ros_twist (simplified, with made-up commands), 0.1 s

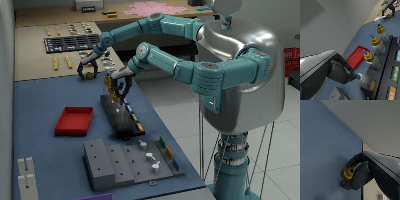R 592 -558 18, 0 0 -100, 98 -18 0, 46, tips 15 16 124, 24 77 125, 7 78 126. L 553 55 173, 4 -6 -100, -86 50 -6, 0, tips 15 -37 124, 16 -56 126, 7 -44 68. Base. Camera 861 1461 839, -26 -86 -43, -96 29 0

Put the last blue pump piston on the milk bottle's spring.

right_twist: {linear: {x: 0.000, y: 0.000, z: 0.000}, angular: {x: 0.00, y: 0.00, z: 0.00}}
right_gripper: {position: 0.046}
right_thumb: {thumb_x: 0.000, thumb_y: 0.000, thumb_z: 0.000}
right_index: {index_x: 0.000, index_y: 0.000, index_z: 0.000}
right_middle: {middle_x: 0.000, middle_y: 0.000, middle_z: 0.000}
left_twist: {linear: {x: 0.000, y: 0.000, z: 0.000}, angular: {x: 0.00, y: 0.00, z: 0.00}}
left_gripper: {position: 0.001}
left_thumb: {thumb_x: 0.000, thumb_y: 0.000, thumb_z: 0.000}
left_index: {index_x: 0.000, index_y: 0.000, index_z: 0.000}
left_middle: {middle_x: 0.000, middle_y: 0.000, middle_z: 0.000}
cmd_vel: {linear: {x: 0.000, y: 0.000}, angular: {z: 0.00}}
